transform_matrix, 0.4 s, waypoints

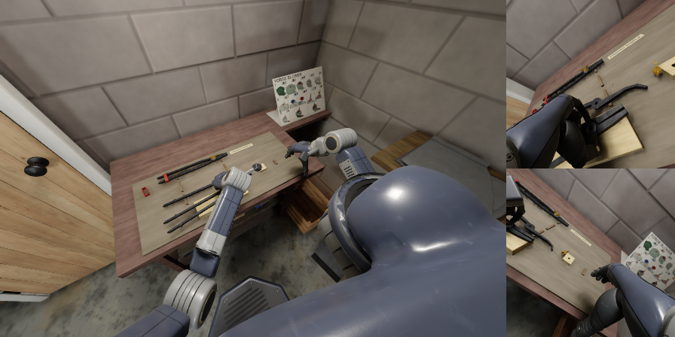R 406 -431 136, 0 0 -100, 100 0 0, 96, tips 15 -12 123, 21 106 124, 4 106 125, -13 107 122, -28 104 102. L 492 -150 46, 0 0 -100, -99 -14 0, 9, tips 18 -30 107, 18 -63 108, 6 -45 63, -10 -43 56, -22 -42 51. Base. Camera 99 -42 669, 55 -32 -77, -51 -86 0
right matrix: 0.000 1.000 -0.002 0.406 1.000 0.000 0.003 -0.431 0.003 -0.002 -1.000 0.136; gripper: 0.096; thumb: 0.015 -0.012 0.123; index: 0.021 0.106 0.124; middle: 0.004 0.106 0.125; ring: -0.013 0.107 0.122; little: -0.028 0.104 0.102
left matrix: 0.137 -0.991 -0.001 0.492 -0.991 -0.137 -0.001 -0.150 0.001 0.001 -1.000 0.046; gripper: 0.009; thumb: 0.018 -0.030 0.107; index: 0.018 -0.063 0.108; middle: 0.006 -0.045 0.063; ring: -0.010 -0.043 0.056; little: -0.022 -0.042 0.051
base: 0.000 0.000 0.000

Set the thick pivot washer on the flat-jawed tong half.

left matrix: 0.137 -0.991 -0.001 0.491 -0.991 -0.137 -0.001 -0.150 0.000 0.001 -1.000 0.046; gripper: 0.006; thumb: 0.018 -0.031 0.106; index: 0.018 -0.061 0.107; ring: -0.011 -0.043 0.056; little: -0.021 -0.042 0.051
